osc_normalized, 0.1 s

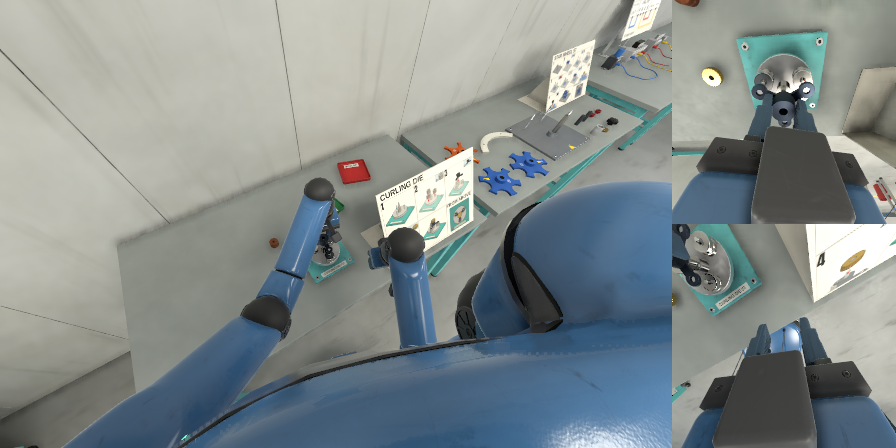R 340 -270 159, 29 -6 -96, -20 -98 0, 44. L 501 -152 124, 0 0 -100, -9 -100 0, 32. Base. Camera 97 -28 820, 52 -22 -83, -39 -92 0

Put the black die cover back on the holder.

[0.000, 0.000, 0.000, 0.000, 0.000, 0.000, 0.07, -0.007, -0.004, -0.051, 0.000, 0.000, 0.000, 1.00, 0.000, 0.000, 0.000]
